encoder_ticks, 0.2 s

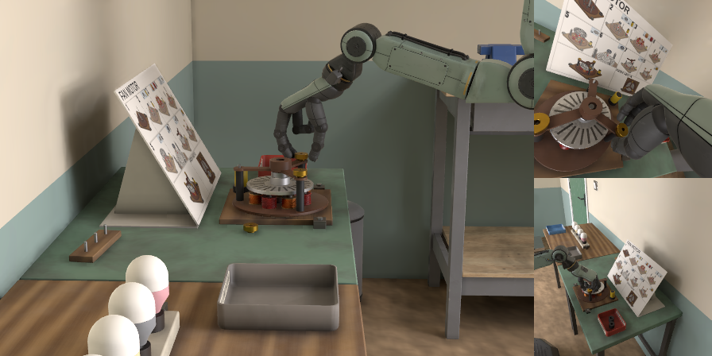R joints 19 -4 110 -6 -70 10, 524 -154 108, 0 0 -100, 88 -48 0, 34, tips 20 29 149, 31 82 150, 8 83 150, -14 48 79. Torso joints 772. Base. Camera 529 1663 511, 4 -97 -25, -100 -4 -1
2265,2001,3304,1979,1255,2157,34,20,29,149,31,82,150,8,83,150,-14,48,79,772,0,0,2048

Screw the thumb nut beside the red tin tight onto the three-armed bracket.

2322,2008,3299,2110,1254,1947,34,20,29,149,31,82,150,8,83,150,-14,49,79,772,0,0,2048
